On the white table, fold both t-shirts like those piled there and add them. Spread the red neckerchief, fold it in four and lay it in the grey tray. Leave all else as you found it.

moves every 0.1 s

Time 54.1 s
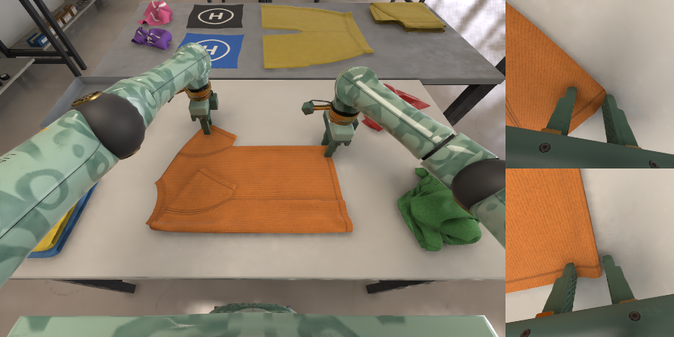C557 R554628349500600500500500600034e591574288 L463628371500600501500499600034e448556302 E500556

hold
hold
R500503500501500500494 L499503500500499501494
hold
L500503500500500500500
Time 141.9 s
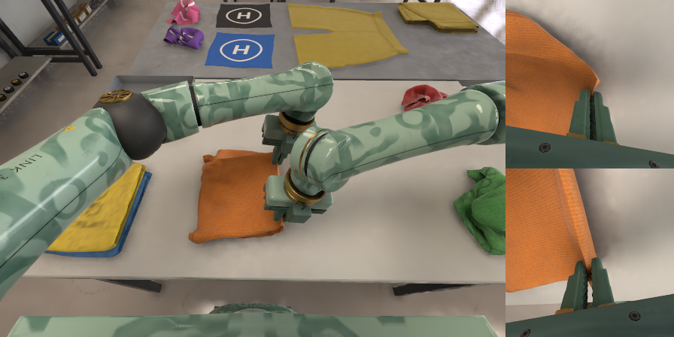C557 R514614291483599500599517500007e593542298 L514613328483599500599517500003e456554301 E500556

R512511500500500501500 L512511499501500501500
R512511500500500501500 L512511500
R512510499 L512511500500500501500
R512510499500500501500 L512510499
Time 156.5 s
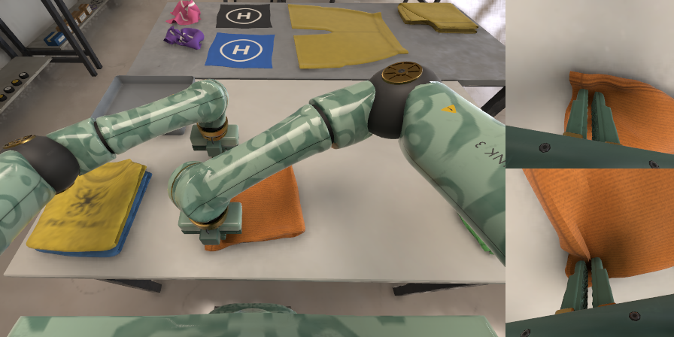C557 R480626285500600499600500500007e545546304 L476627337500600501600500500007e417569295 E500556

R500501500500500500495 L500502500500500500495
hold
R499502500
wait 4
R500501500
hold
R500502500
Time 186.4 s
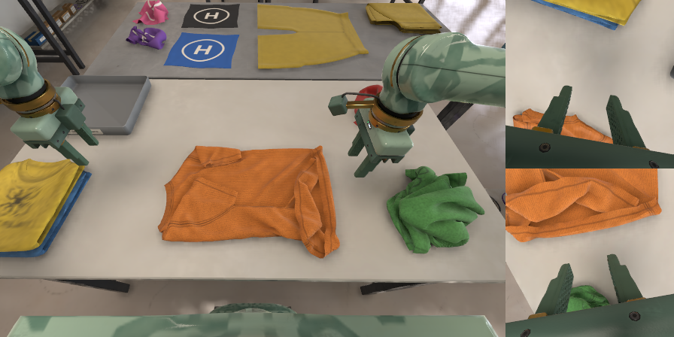C557 R554596313500600500500500600044e620535279 L409596320500600500500500600045e370541261 E500556

R502500500 B500513499
hold
hold
hold
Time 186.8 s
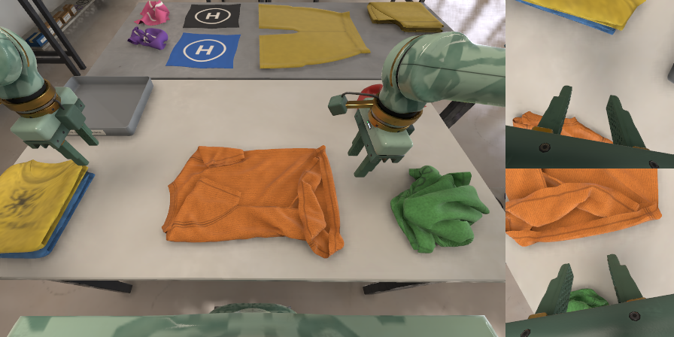C557 R554596313499600500500500600044e617535279 L408595320500600500500500600045e367542260 E500556

hold
hold
L501499500
hold
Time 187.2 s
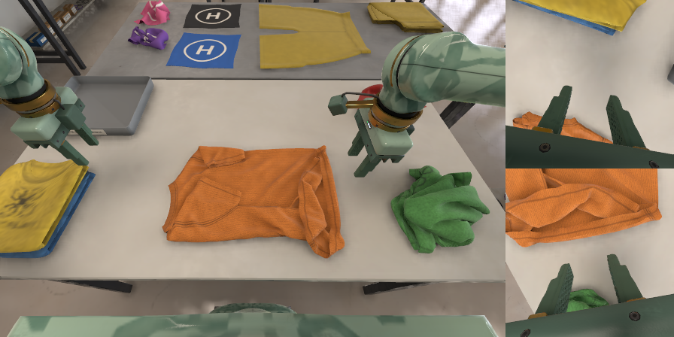C557 R554596313499600500500500600044e618535279 L409596320500600500500500600045e368541261 E500556

hold
hold
R499500506 L508500502
R499501512 L516500506
R498501515 L521501508
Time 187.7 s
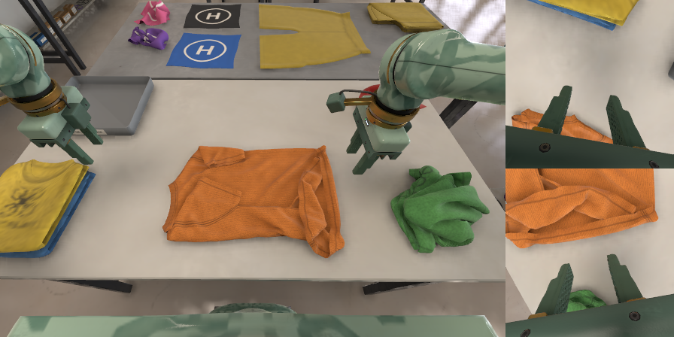C557 R553596315499600500500500600044e617535281 L411596321500600500500500600045e369542263 E500556

R498502516 L522501508
R498502517 L522502508
R498503517 L523503508
R498505518 L524504508
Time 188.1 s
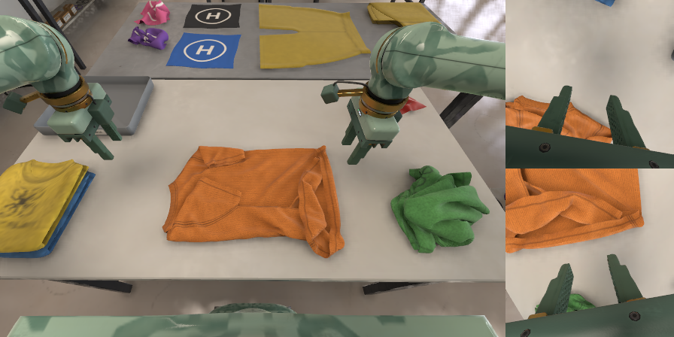C557 R553598323500600500500500600044e613536284 L421597325500600500500500600045e374543271 E500556

R498506518 L525505509
R497506518 L525506509
R497506518 L526506508
R497507517 L525507508
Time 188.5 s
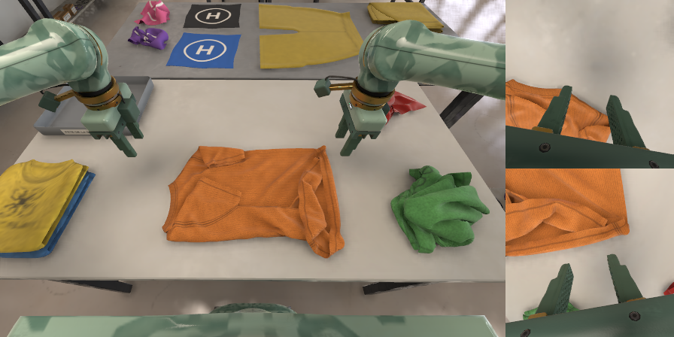C557 R551600330499600500500500600044e609538287 L430599329500600500500500600045e380545279 E500556

R498508516 L525508508
R497509515500499500500 L524509508
R497509515 L523509508
R497510514 L522509507
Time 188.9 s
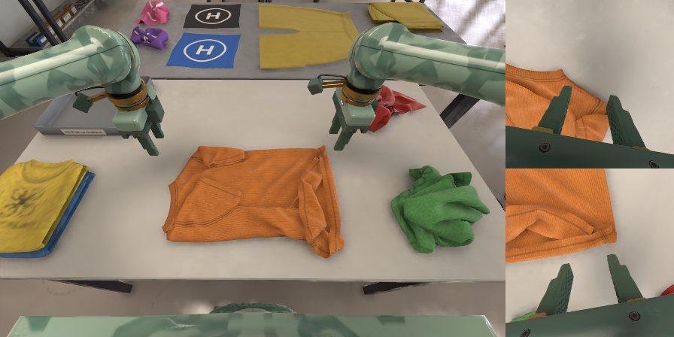C557 R550604338500600499499501600044e605541291 L442603333500600500500500600045e387547285 E500556

R497511513 L522510506500499500500
R497512512 L521512506
R498513512 L519513506
R498513511 L517514505
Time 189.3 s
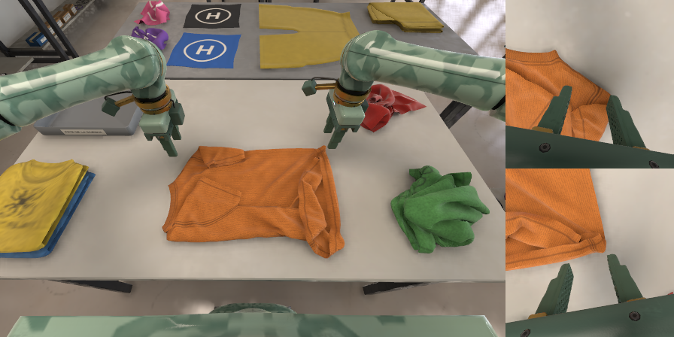C557 R549610343500600499499501600044e600544293 L451608335500600499499501600045e395550290 E500556

R497513509 L516515505
R498513508 L515515504
R499511507 L513513503
R499507503 L507508501
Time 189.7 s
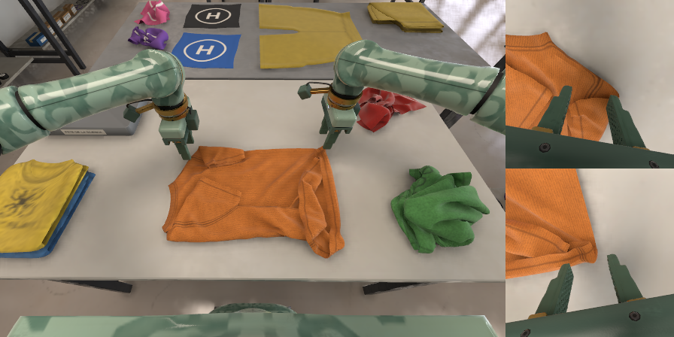C557 R548615347500600499499501600044e597548295 L457615337500600499499501600045e400554293 E500556

hold
L500499500
hold
R500500500
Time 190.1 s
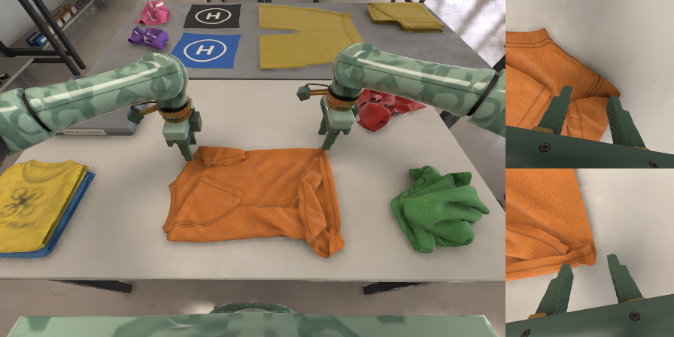C557 R548616347500600500499500600044e597548295 L458615338500600500499500600045e401555293 E500556

R496501499 L499502499
R490502497 L499505499
R487504496 L499507499
R487506496 L499508500
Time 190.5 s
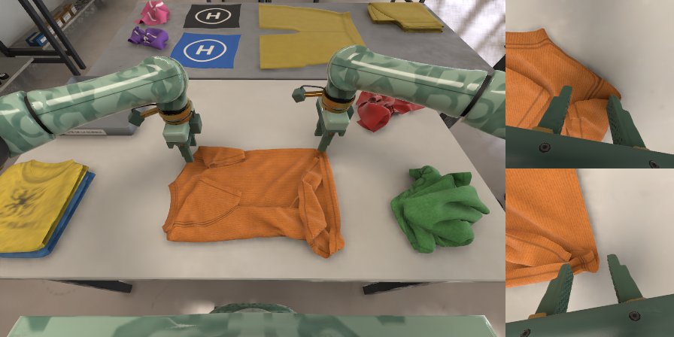C557 R545617346500600500499500600044e595549296 L457617338500600500499500600045e401556293 E500556

R489507496 L499509499
R490508497501500499500 L499510499501500499500
R493509498 L499510499
R495509498 L499509499
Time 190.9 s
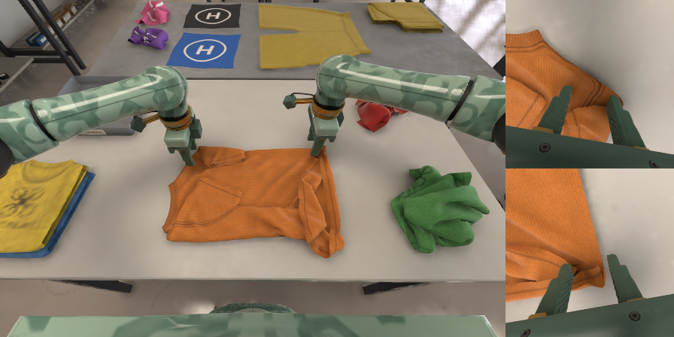C557 R541621345501600500499500600044e592551297 L457621338501600500499500600045e401558292 E500556

R497510499 L500509500
R498511499 L501509500
R499512499 L500508500
R500510499 L500507499
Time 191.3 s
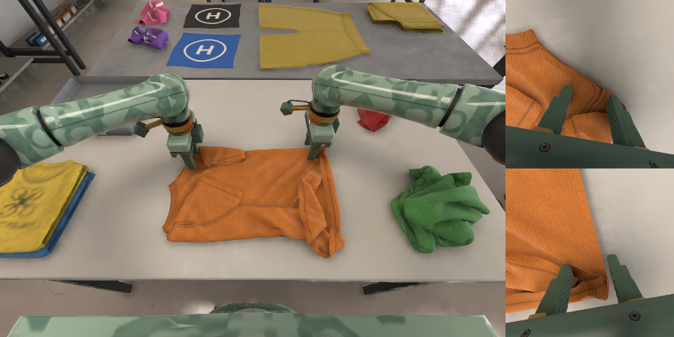C557 R540625345501600500499500600044e591553297 L457625338501600500499500600045e401560291 E500556

R500506499
L500501499500500500497
hold
hold
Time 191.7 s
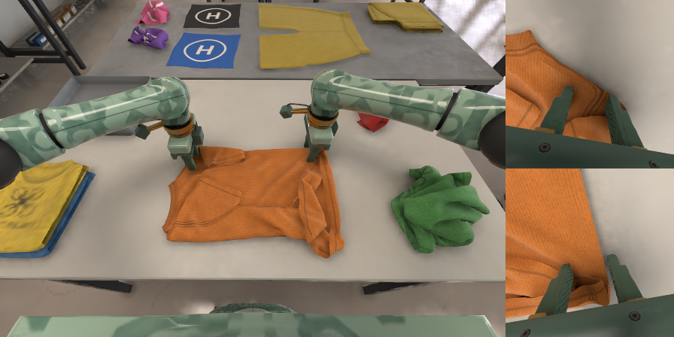C557 R540627345501600501499499600044e591554296 L457626338501600500499500600042e402561291 E500556

L500499500
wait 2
L500499499500501500503
hold
L500499500500500500500
